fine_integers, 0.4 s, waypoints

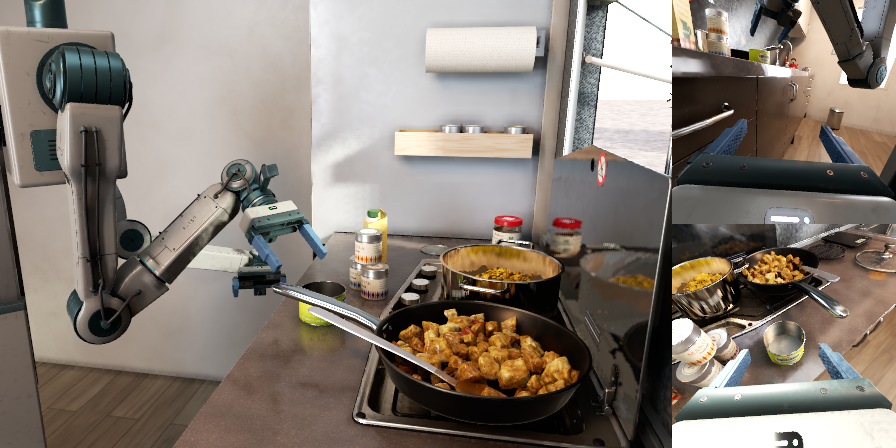R 368 -395 1016, 14 -81 -57, -99 -17 0, 98. L 444 -65 826, -43 -90 0, -90 43 1, 104. Camera -112 -1245 1336, 53 81 -26, 83 -55 0
36848,-39543,101626,18032,-15138,9400,9801,44386,-6466,82605,8753,-13861,8675,10445

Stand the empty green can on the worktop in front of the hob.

36953,-39586,101507,18029,-15138,9400,9801,44386,-6455,82605,8752,-13876,8684,10445
